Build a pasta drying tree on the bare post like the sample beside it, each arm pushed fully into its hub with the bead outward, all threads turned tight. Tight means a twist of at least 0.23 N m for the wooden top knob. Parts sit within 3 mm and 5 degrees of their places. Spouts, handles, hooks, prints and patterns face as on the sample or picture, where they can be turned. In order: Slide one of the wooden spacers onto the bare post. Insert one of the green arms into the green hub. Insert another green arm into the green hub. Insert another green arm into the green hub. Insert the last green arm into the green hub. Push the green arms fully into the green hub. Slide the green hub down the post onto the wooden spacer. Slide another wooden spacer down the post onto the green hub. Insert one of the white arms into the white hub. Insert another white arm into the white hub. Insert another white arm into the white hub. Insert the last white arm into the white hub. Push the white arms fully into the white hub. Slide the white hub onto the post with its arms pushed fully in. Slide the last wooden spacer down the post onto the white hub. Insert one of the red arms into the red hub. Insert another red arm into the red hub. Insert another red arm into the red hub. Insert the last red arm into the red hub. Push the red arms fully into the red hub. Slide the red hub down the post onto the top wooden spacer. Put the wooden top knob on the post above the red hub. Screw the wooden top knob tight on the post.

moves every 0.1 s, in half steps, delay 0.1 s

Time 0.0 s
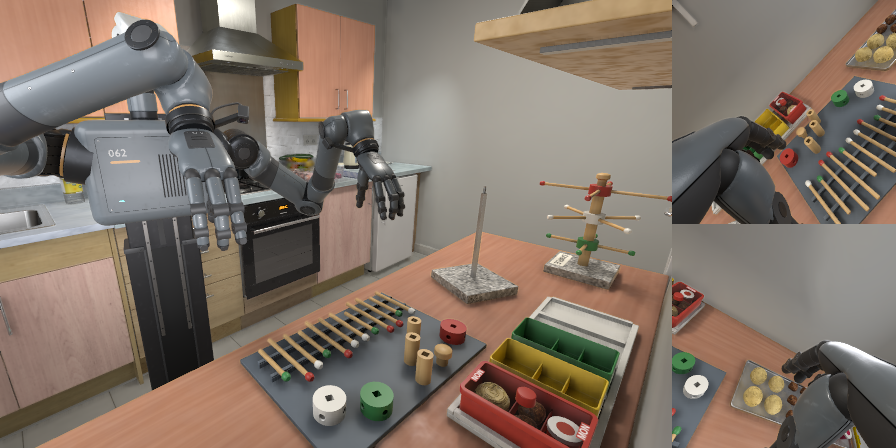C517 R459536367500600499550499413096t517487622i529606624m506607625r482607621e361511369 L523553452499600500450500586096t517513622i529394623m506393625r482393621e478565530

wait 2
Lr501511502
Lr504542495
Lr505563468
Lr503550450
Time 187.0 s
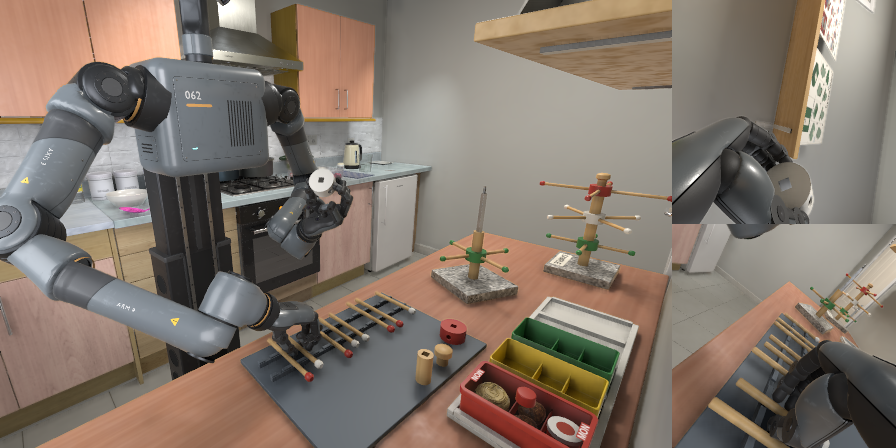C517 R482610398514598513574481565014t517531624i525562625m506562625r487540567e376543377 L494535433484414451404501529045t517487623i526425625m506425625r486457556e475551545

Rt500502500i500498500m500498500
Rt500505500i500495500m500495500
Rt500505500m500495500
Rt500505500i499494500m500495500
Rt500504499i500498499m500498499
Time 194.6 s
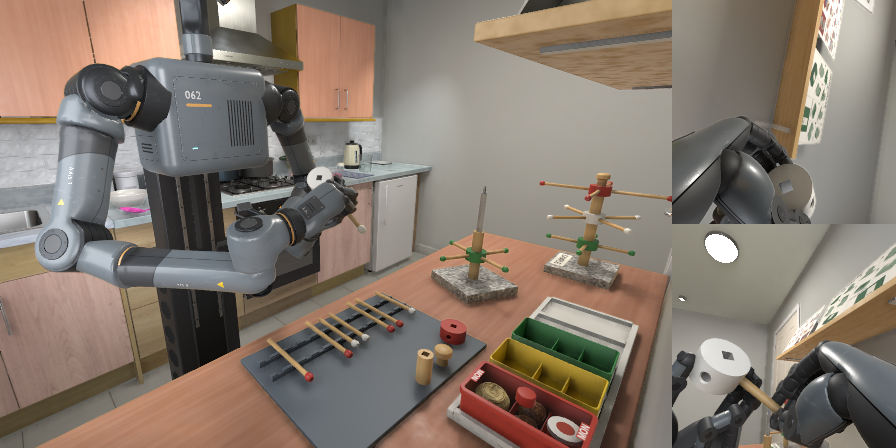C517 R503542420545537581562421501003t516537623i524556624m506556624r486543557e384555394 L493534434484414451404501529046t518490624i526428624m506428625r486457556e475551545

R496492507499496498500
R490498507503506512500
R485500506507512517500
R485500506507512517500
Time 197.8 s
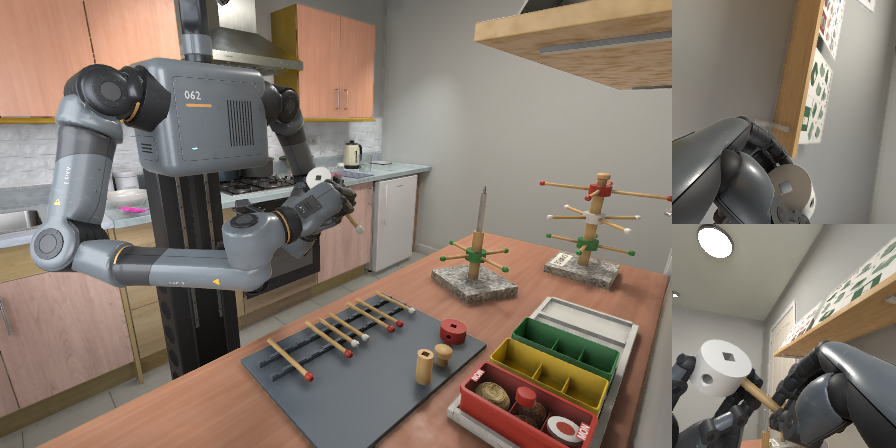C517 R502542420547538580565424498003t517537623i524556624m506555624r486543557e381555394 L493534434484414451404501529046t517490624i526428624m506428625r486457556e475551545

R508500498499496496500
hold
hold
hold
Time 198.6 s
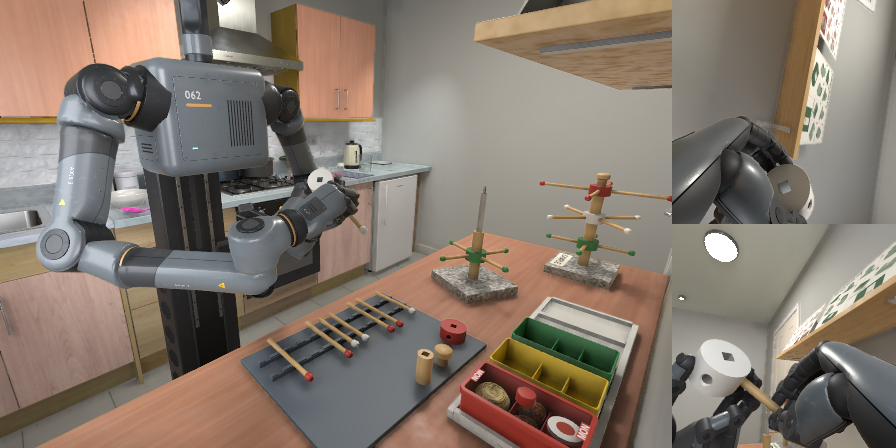C517 R504543419546537581564423500005t517535624i524557624m506556625r486543557e383555394 L494535433484414451404501529046t514489623i526428624m506427625r486457556e475551545

R496496495t500499500i500502500m500502500
R493494490t500499500i500502500m500502500
R488490479t500495500i501505500m500506500r500499501
R483488470498500501500t500493500i501507500m500508500r500499505
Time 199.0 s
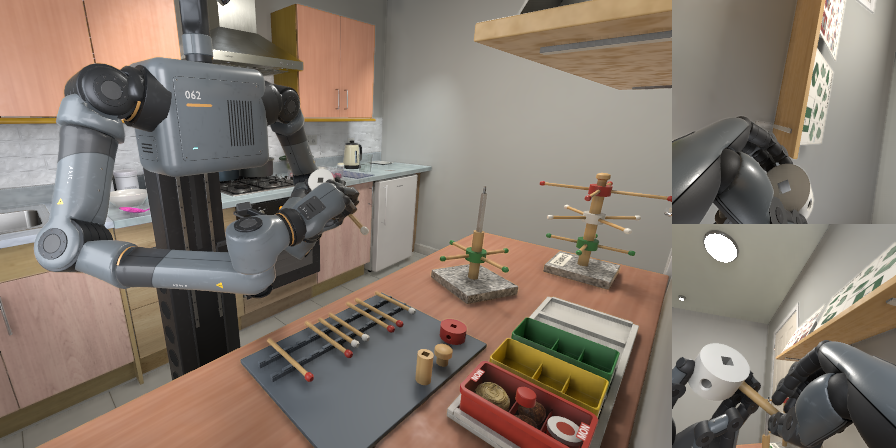C517 R503542418546537581564423500009t517533624i525559624m506559624r486543557e383555393 L494535433484414451404501529045t514489623i526427624m506426625r486457556e475551545

R477490465488498503500t500495500r500497506 L500500500499498496500
R475498464475494507500r500498507 L500500500497494490500
R478516467469494509500r500499505 L502498499494490481500t507455487i499519495
R482536474467494508500 L504496501491486476500
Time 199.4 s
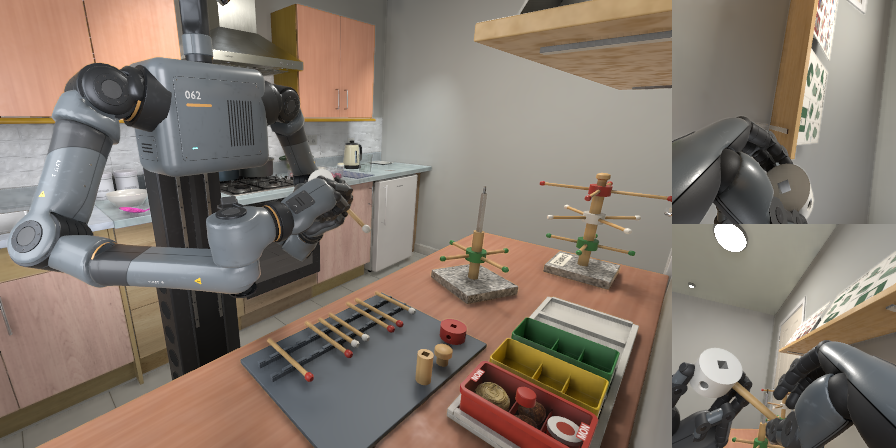C517 R498541410542549576566426511022t517528624i525566624m506566624r487540564e379551386 L494535433481415451404506526045t515489623i526427624m506426625r486457556e476552544

R485558485467494509500r500500502 L507496502490482472500
R490572493467494509500 L507496504489482470500
R494584502465494510500e502490487 L508494506489482468500
R500592508465494510500 L510492505489482468500
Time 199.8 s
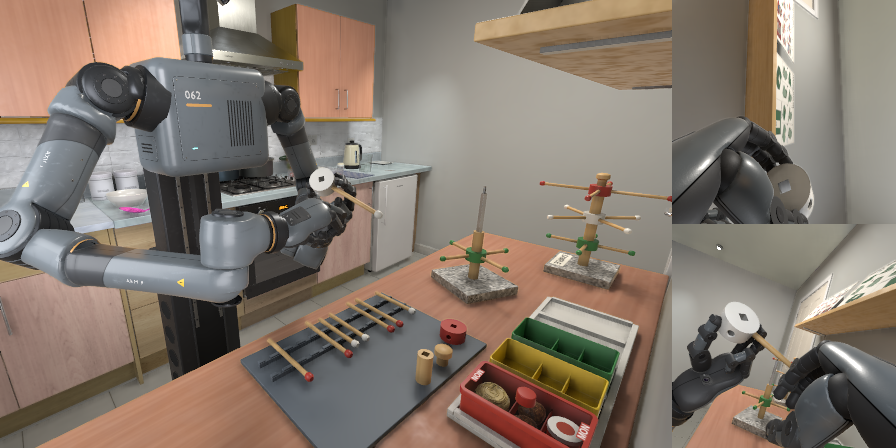C517 R495556407536568564570435530022t517527624i525566624m506566624r487540567e377545379 L494534434468417455405529513046t516489623i526427624m506427625r486457556e478554538

R506594513467496509500 L509492504489482470500
R508596514470496511500 L509492504489482470500
R511596518468496511500 L509492504491480469500
R514596521467496509500 L509490504491480469500t507455487i499520495m500520492
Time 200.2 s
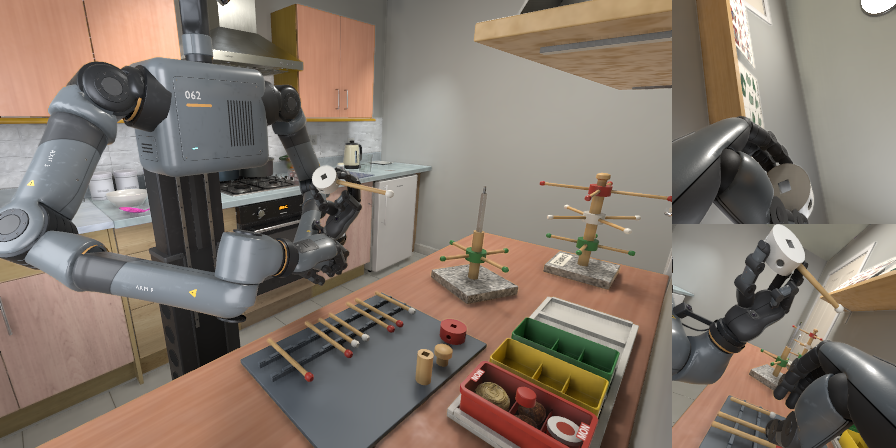C517 R496580410527586544573452549022t517527624i525566624m506566624r487540567e381544377 L496533435454423456416553495046t516489623i526427624m506427625r486457556e483554532

R517592522467496509500 L509490504489482470500
R516586520468496511500e539502499 L509492504489482468500
R513576517468496511500 L509492504489482468500
R508562514472496510500 L509492502489482470500
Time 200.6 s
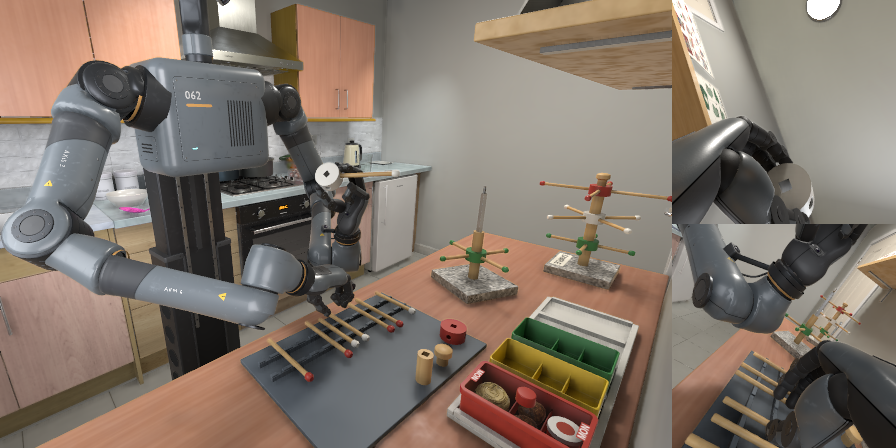C517 R500599413518596523574471560022t517527624i525566624m506566624r487540567e389545377 L498531436443432454432570479046t517489624i526426624m506427625r486457556e488554528

R504540507479496506500 L507490502489482470500
R501522504487498504500 L506492500491482469500
R501510502 L506492500491482469500
L504492501489482470500
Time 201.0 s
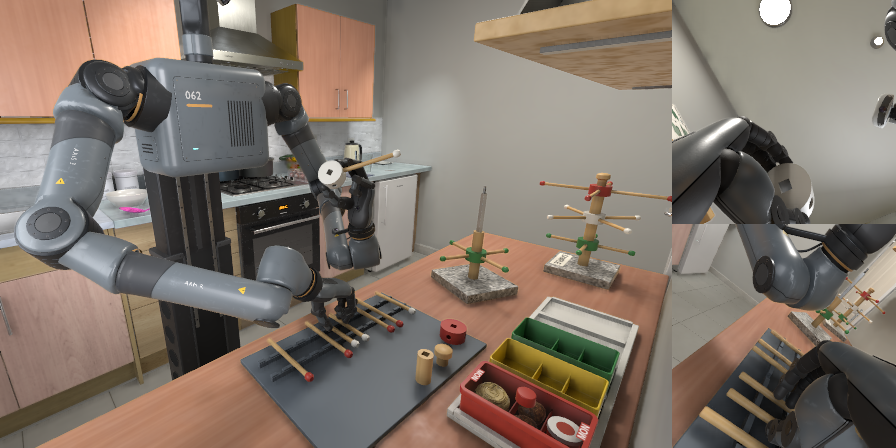C517 R500605414515598512574481564022t517527624i525566624m506566624r487540567e393543376 L499530436436441451451581467046t517489624i526426624m506427625r486457556e491553526

L504494501489482470500
L504494499491482469500
L502496499491482469500
L500496500490482472500
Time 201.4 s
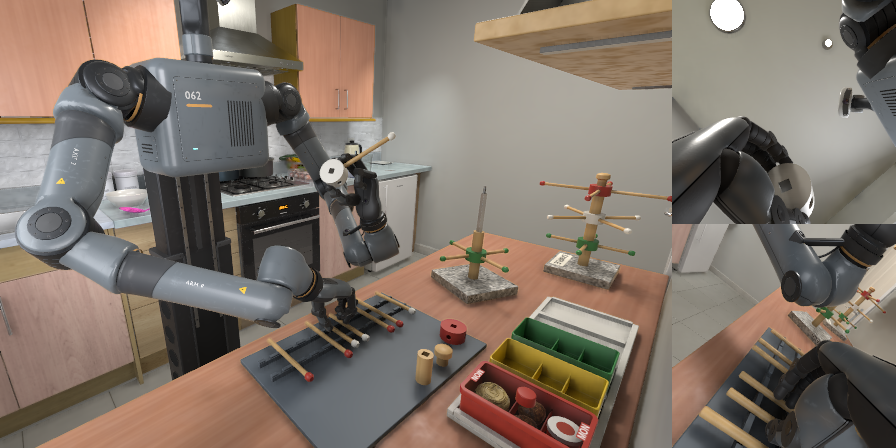C517 R500605414515598512574481564022t517527624i525566624m506566624r487540567e393543376 L500529436431452446475586456046t517489624i526426624m506427625r486457556e495551524

L501496502494486479500
L501498502496492487500
hold
L500500500499500498500
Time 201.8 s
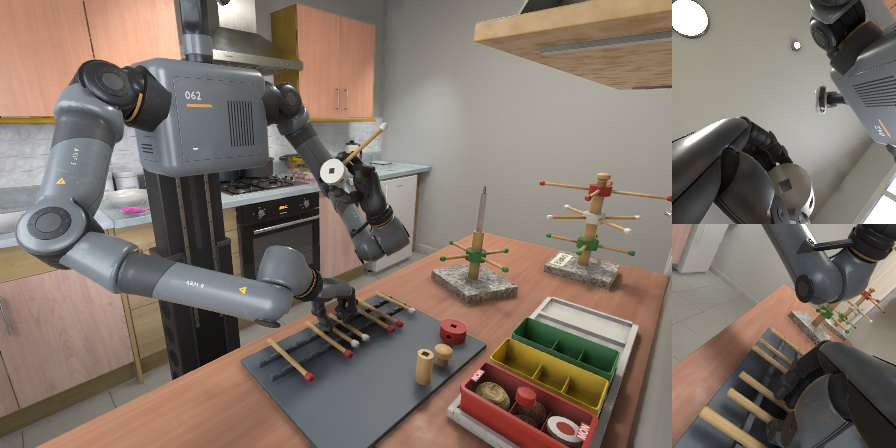C517 R500605414515598512574481564022t517527624i525566624m506566624r487540567e393543376 L500529436429460442492586450046t517489624i526426624m506427625r486457556e498550524

hold
hold
R500502500t500504500i500496500m500496500
R500506500
R500508500t500504499i500499500m500498499
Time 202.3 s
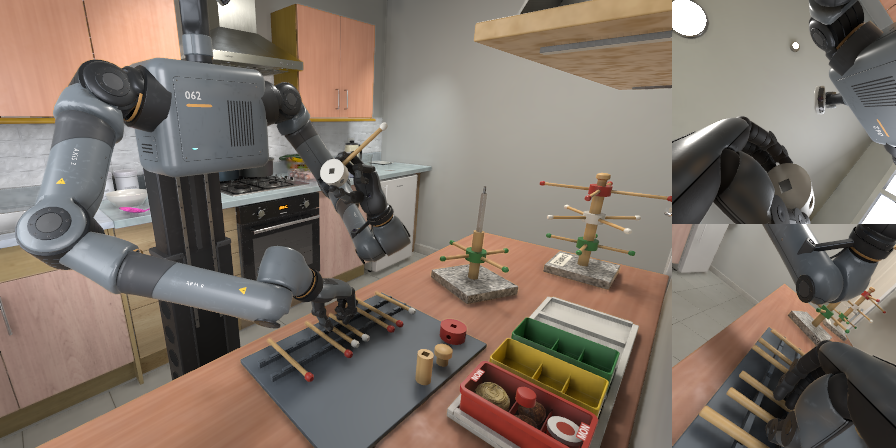C517 R500606414515598512574481564017t517530624i525563624m506563625r487540567e393544376 L500529436429460442492586450046t517489624i526426624m506427625r486457556e498549524

R500508500t501515496i500494498m500494497r500501498
R500508500t500503500i500499500m500498500r500501500
R500508500t501509498i500495499m500495499r500500498
R498508501t500493502i500502501m500502502r500500501
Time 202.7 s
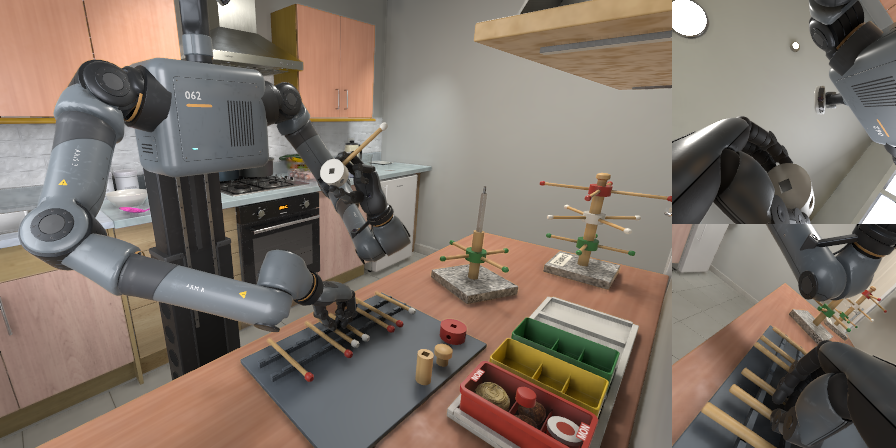C517 R500608414515598512574481564005t517538622i525560624m506559623r487541566e394544377 L500529436429460442492586450046t517489624i526426624m506427625r486457556e498549524

R498508501
R500508500
R500510500
R500508500
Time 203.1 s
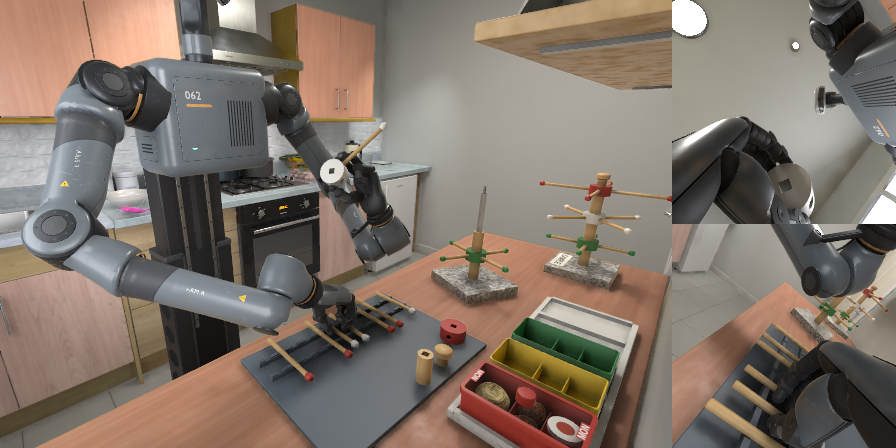C517 R500609414515598512574481564012t517533623i525561624m506561625r487541567e394545378 L500529436429460442492586450046t517489624i526426624m506427625r486457556e498549524

R500506500
R500504500
R498506501
R498506501
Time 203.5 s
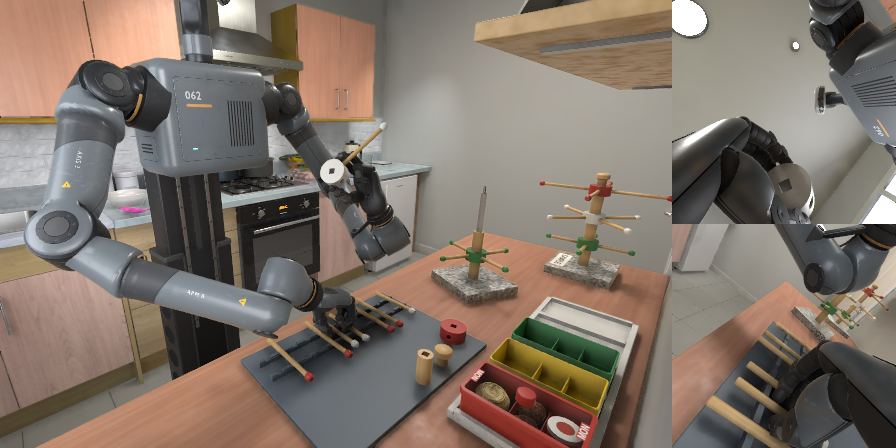C517 R500611414515598512574481564013t517532624i525561624m506561625r487541567e394545378 L500529436429460442492586450046t517489624i526426624m506427625r486457556e498549524

R500500500
Lt504456487
Rt500499500
hold
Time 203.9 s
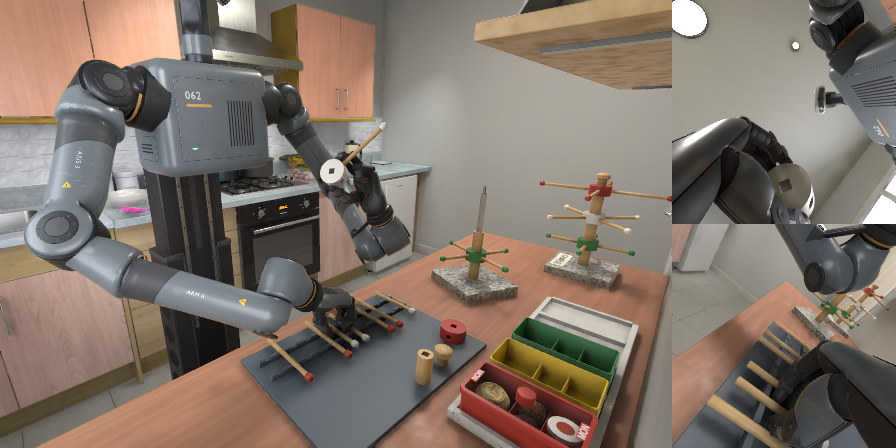C517 R500611414515598512574481564013t517532623i525561624m506561625r487541567e394545378 L500529436429460442492586450046t517489623i526426624m506427625r486457556e498549524

hold
hold
R498498501
R496496501
hold
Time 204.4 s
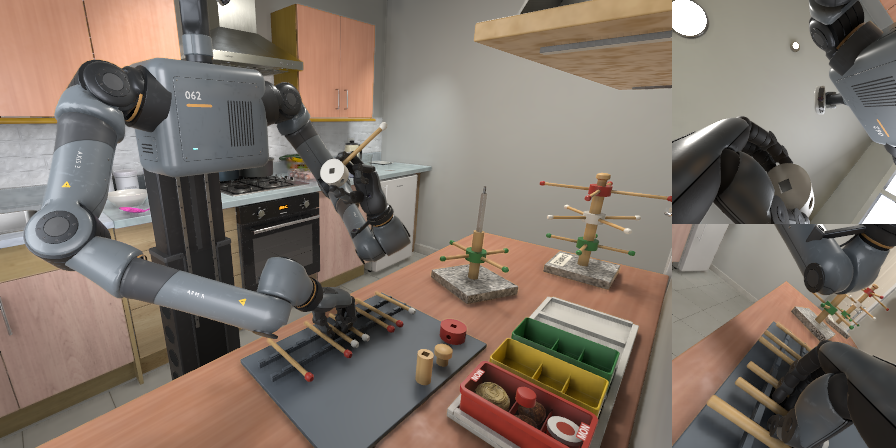C517 R500610414515598512574481564013t517532623i525561624m506561625r487541567e394545378 L500529436429460442492586450046t517489623i526426624m506427625r486457556e498549524

hold
hold
Rt500504500i500496500m500495500
hold
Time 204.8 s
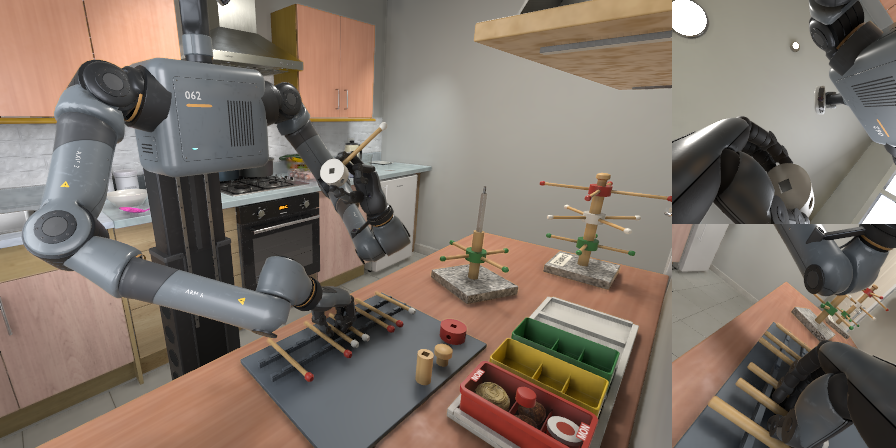C517 R500610414515598512574481564012t517532623i525561624m506560625r487541567e393545378 L500529436429460442492586450046t517489623i526426624m506427625r486457556e498549524

Rt500504500i500496500m500494500
Rt500499500i500496500m500499499
Rt500501500i500499500m500498499
Rt501515495i500494498m500492496r500500499
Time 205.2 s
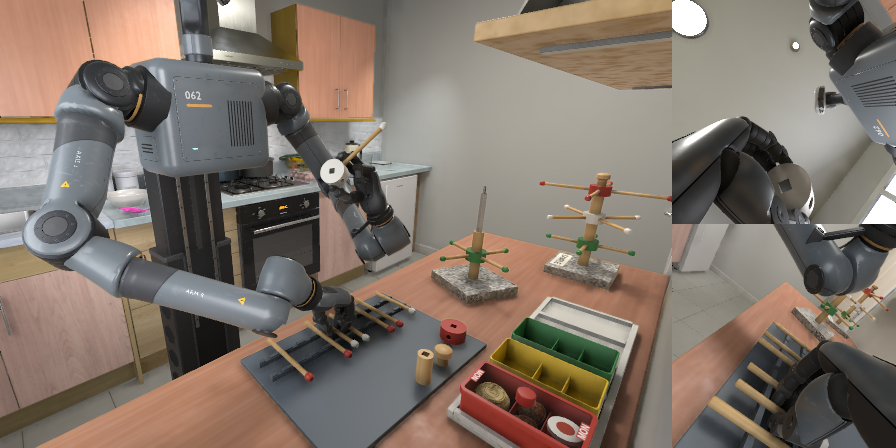C517 R500610414515598512574481564008t517534624i524557625m506558625r487541567e393545378 L500529436429460442492586450046t517489623i526426624m506427625r486457556e498549524

Rt504530487i499487494m500485492r500500497
R500500500t506539479i499481491m500480489
Rt506537480r500500497
Rr500500497
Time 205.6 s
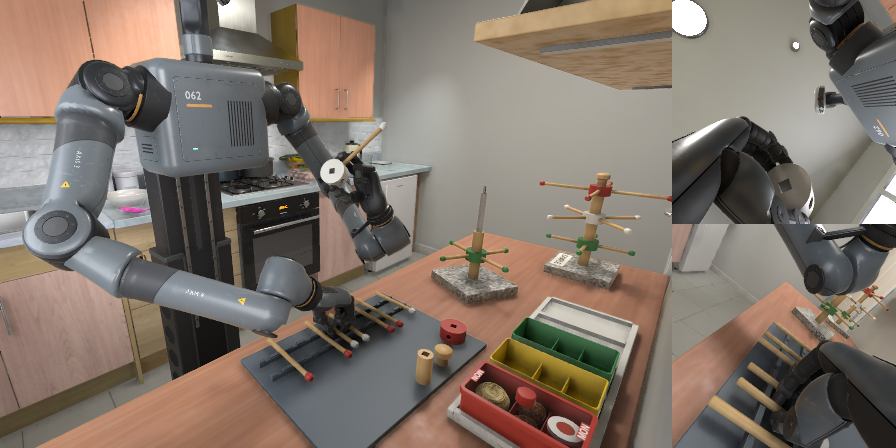C517 R500610414515598512574481564003t517537623i524556624m506556624r487541564e394545378 L500529436429460442492586450046t517489623i526426624m506427625r486457556e498549524

Rr500500497
Rr500500497
hold
R500496500r500501497
R500490500
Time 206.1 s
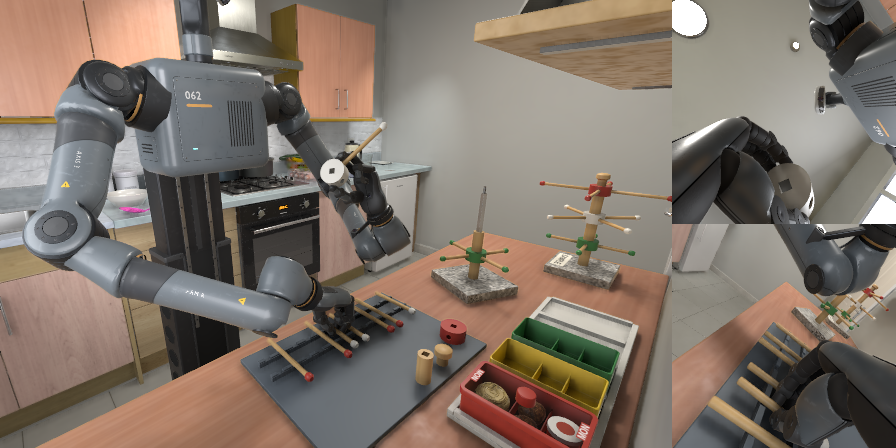C517 R500610414515598512574481564003t517537623i524557624m506556625r487541560e394545378 L500529436429460442492586450046t517489623i526426624m506427625r486457556e498549524

R500480500
R500470500502500501500r500501498
R499456498510500497500
R503442495521500492500
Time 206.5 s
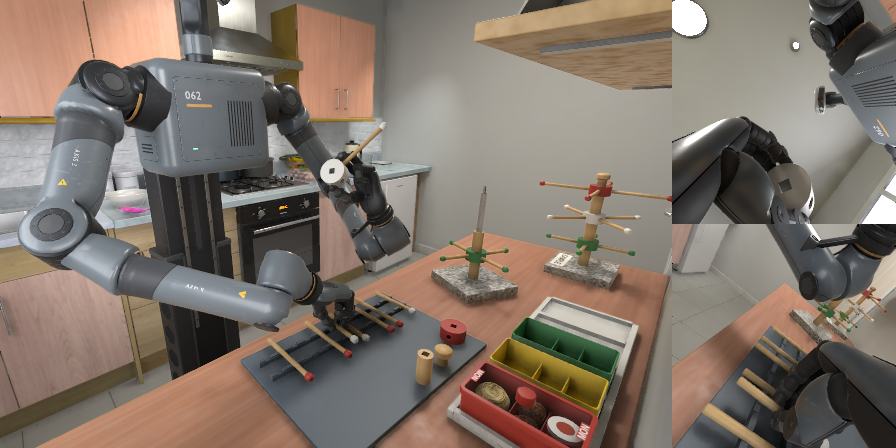C517 R500606414514598513574481564003t517537623i524557624m506556625r487542557e393544376 L500529436429460442492586450046t517489623i526426624m506427625r486457556e498549524

R506428492530502489500
R509418489532504489500
R515410487532504489500
R519406486531502491500
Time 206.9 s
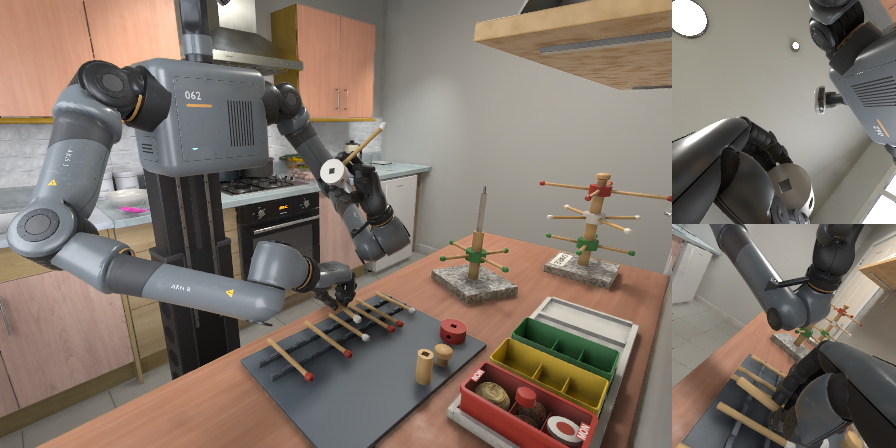C517 R502588413522592533573461556003t517537623i524557624m506556625r486543556e389544377 L500529436429460442492586450046t517489623i526426624m506427625r486457556e498549524

R521404488529502494500
R524404489527504494500
R524404491527504494500
R525404493527504494500e521500502
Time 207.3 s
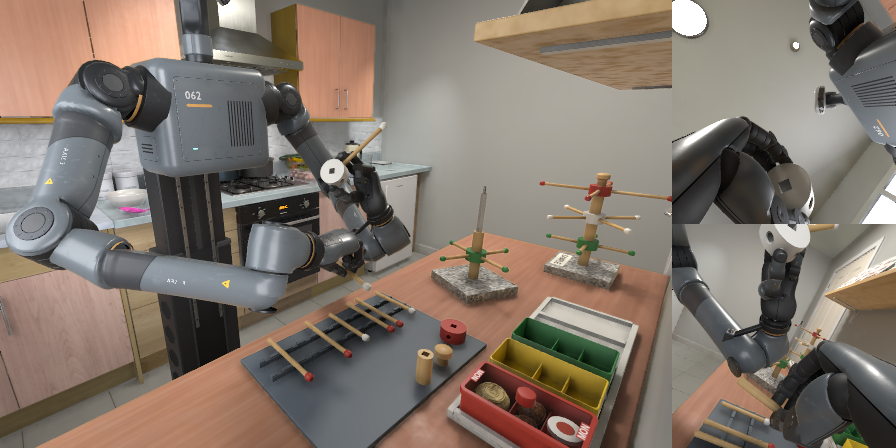C517 R506570411527583550572448547003t517537623i524557624m506556625r486543556e390543376 L500529436429460442492586450046t517489623i526426624m506427625r486457556e498549524

R526404497527504494500e522502504
R526408503528504496500e524500504
R524418512530506497500
R519434524530506497500
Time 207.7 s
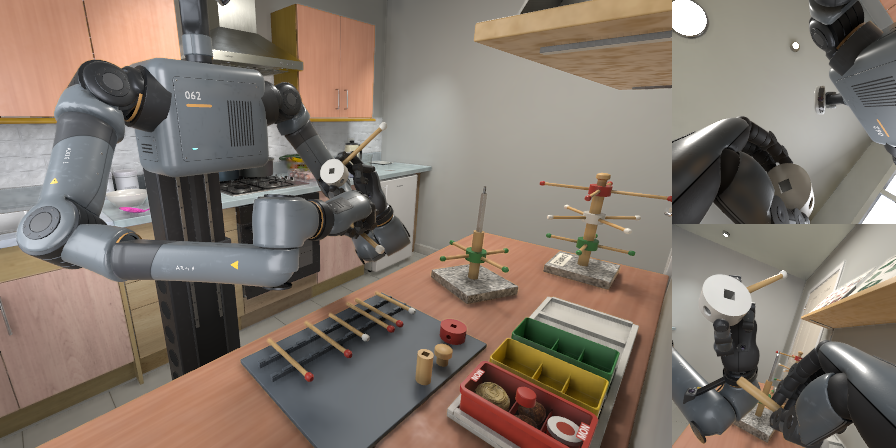C517 R512549411531570564571438533003t517537623i524557624m506556625r486543556e395543376 L500529436429460442492586450046t517489623i526426624m506427625r486457556e498549524

R510456526525506499500
R502478522516504499500
R499494513508504500500
R499502504504502499500
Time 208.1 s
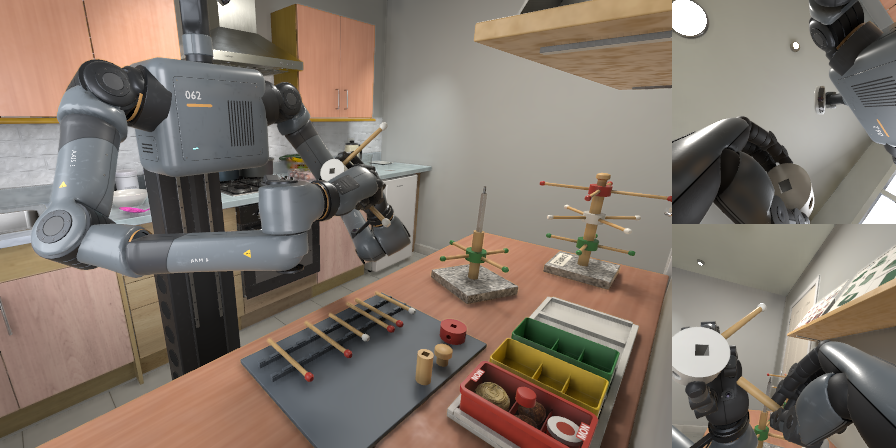C517 R514538416535556575572432518003t517537623i524557624m506556625r486543556e396546379 L500529436429460442492586450046t517489623i526426624m506427625r486457556e498549524

hold
R500500500i498480491
hold
R499500502
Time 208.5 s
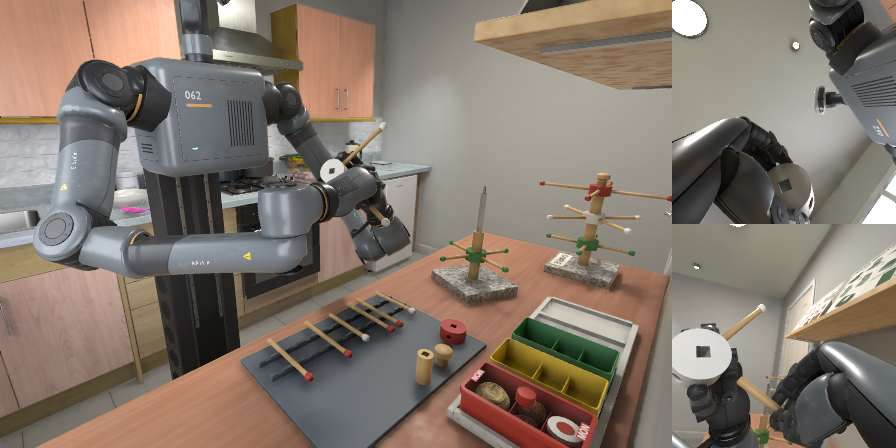C517 R514538417535555575571432516003t517537623i524557624m506556625r486543556e396546380 L500529436429460442492586450046t517489623i526426624m506427625r486457556e498549524

R497502505502498499500
R495502510502494499500
R491500513504494499500
R491498511504496499500
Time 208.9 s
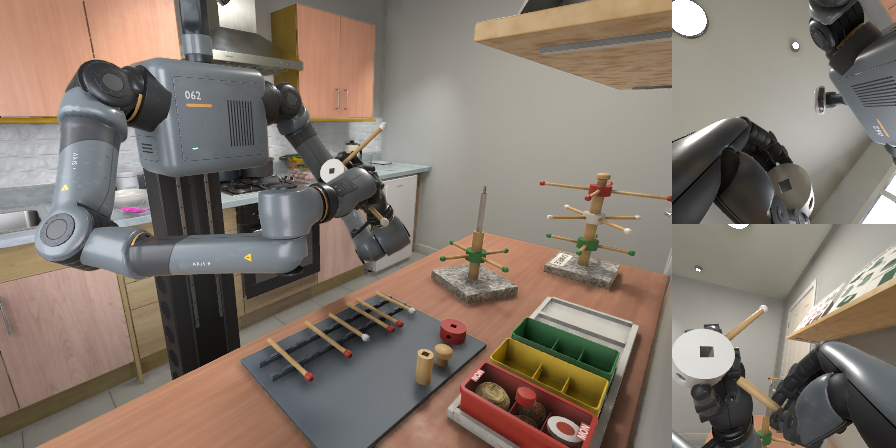C517 R513538418534554577571432518003t517537623i524557624m506556625r486543556e396547381 L500529436429460442492586450046t517489623i526426624m506427625r486457556e498549524

R492498509
R495498506500498500500
hold
hold
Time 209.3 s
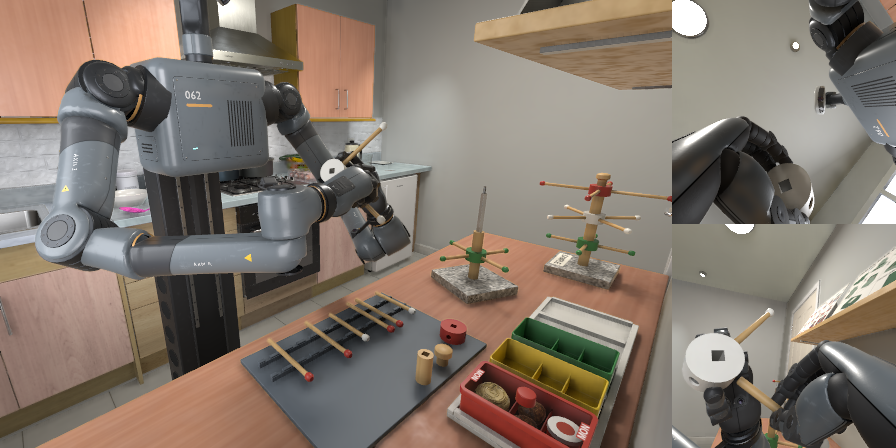C517 R512538420533553578570431518003t517537623i524557624m506556625r486543556e396547381 L500529436429460442492586450046t517489623i526426624m506427625r486457556e498549524

hold
R498500501
R496498501
R494496502
R495496504
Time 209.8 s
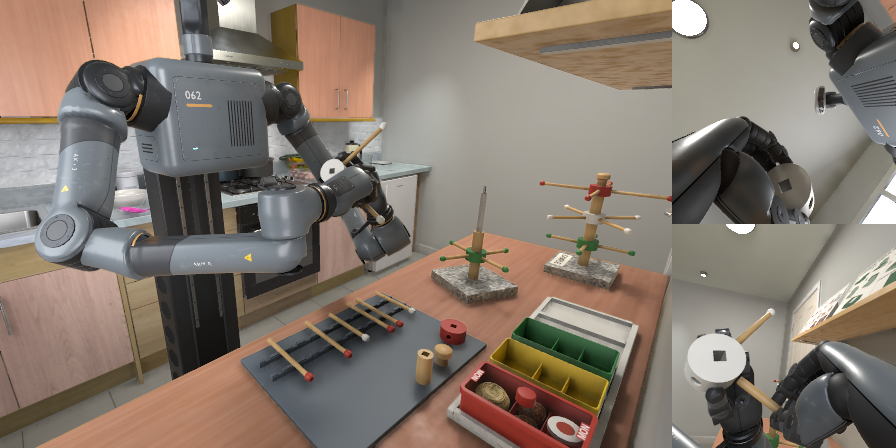C517 R512538420532553578570431518003t517537623i524557624m506556625r486543556e395547381 L500529436429460442492586450046t517489623i526426624m506427625r486457556e498549524

R493496506
R493496506
R493494506
R494494508
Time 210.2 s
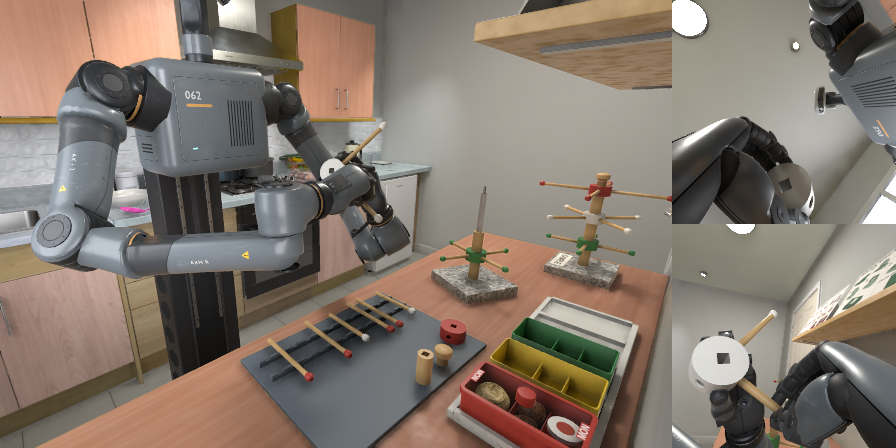C517 R511537420533553578570431518003t517537623i524557624m506556625r486543556e394547381 L500529436429460442492586450046t517488623i526426625m506426625r486457556e498549524

hold
R496494507
hold
hold
